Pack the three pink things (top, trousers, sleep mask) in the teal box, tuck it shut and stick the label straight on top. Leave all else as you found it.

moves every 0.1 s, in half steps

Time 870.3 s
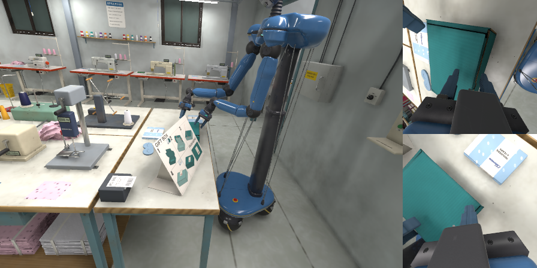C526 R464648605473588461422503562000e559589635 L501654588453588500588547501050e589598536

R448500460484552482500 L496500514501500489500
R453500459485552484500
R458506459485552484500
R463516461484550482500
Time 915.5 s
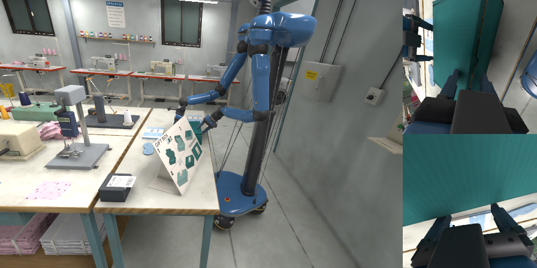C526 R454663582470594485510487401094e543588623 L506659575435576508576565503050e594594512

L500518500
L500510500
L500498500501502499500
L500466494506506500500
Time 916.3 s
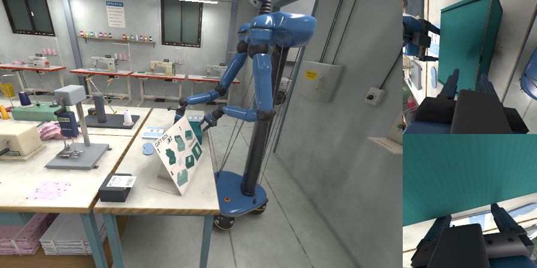C526 R454663582470594485510487401094e543588623 L507653574436575515576564503050e600592510

hold
hold
hold
R475476499501500501500 L518492460495492488503
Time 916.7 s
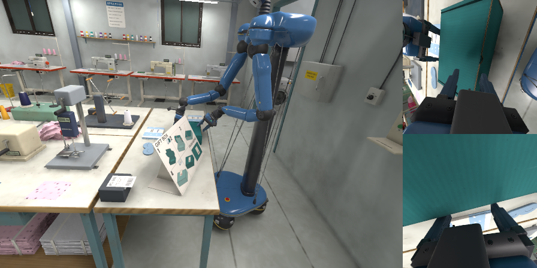C526 R454663582470594485510487401094e543588623 L506653574436575515576564503050e599593510

R448454496503502503500 L536486420490484477506
R431442492504502504500 L542482400490482471500
R428440492505502503500 L544482393492484467500
R432440493504502504500 L543482398493486466500
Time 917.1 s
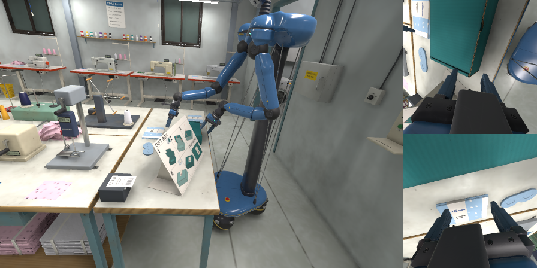C526 R442653581468594487509490401094e532581619 L513649557449586504586551508056e611589512

R444450497503502503500 L536484414496488471500
R467472500 L523490450498494483500
R489488499501500501500 L509496484
hold
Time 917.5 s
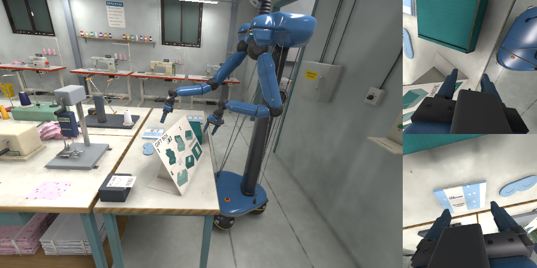C526 R432645581466593490508492401094e525575617 L520647542464593500593535513056e618588520

hold
L499500499500498500500
L500500500
B500501500
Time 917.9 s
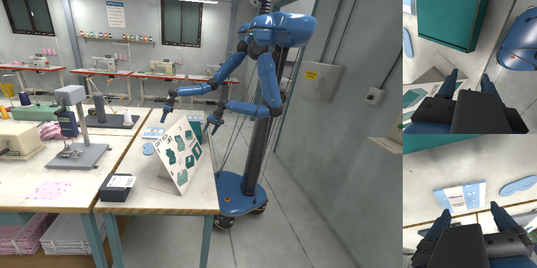C526 R432645580466593490508492401094e525576616 L520647542465593499593535514056e617588520

B499505498
R500500500 B498511495
B498518493
B497523491
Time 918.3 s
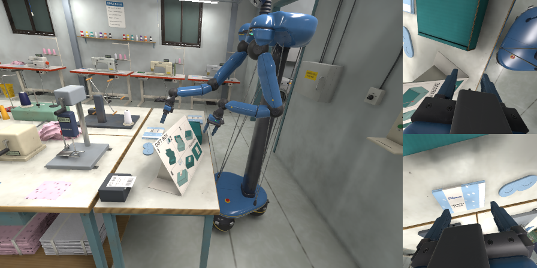C526 R433645579466593490507492401094e526576613 L520647539464593499593535513056e617588515

B496528489
B495533487
B494538486
B494542484
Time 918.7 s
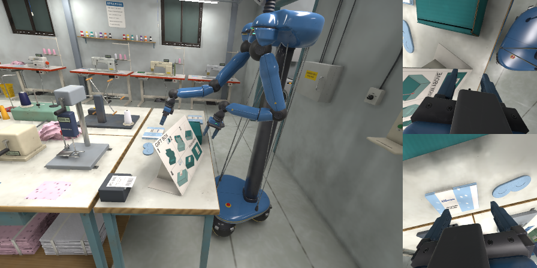C526 R434645571465593491504492400094e529576601 L520647529465593501593535510056e616588500

B494545482
B494548481
B493550481
B493551480
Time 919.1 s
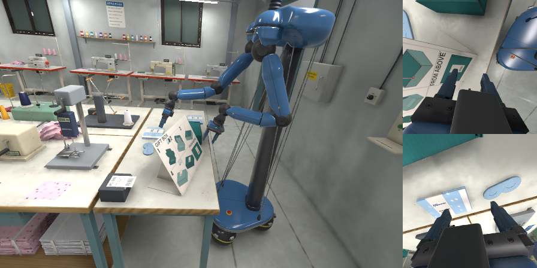C526 R436645560465593493498492400094e532576584 L519647513465593503593535504056e613588478

B493552479
B493552479
B493552480
B493551481
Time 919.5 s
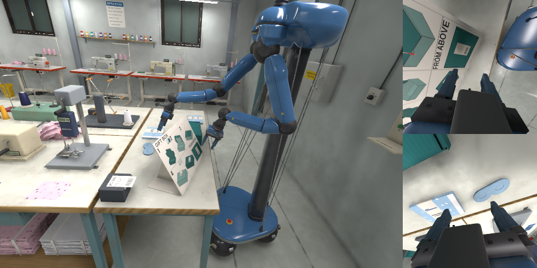C526 R437645545464593496491492401094e534576565 L516647493465593505594535498056e608588454

B493549481
B493546482
B494543483
B495539484
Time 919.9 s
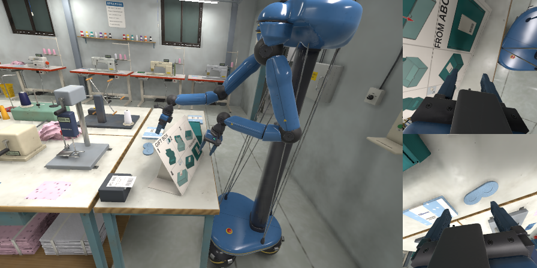C526 R437645533464593498485492401094e535576548 L513647476465593507593535493056e603588433

B495535486
B495530488
B496525490
B497520493
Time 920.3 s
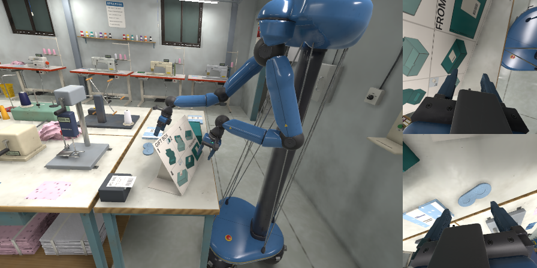C526 R436645527464593499482492402094e536576537 L511647467466593509593535489056e599588419

B498515495
B499508496
hold
hold
